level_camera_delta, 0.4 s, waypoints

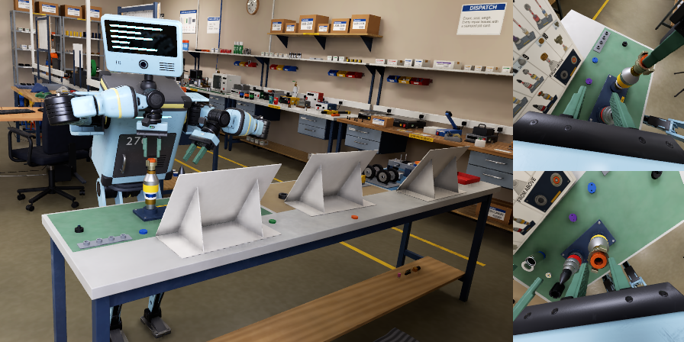R -366 371 1560, 1 100 0, -98 1 -19, 36. L -220 384 1582, -42 73 -53, -79 -1 62, 44. Base. Camera 1438, 2 25 97, 100 -9 0

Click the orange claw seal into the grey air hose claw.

R500519496500500500499 L500500500 B500500500
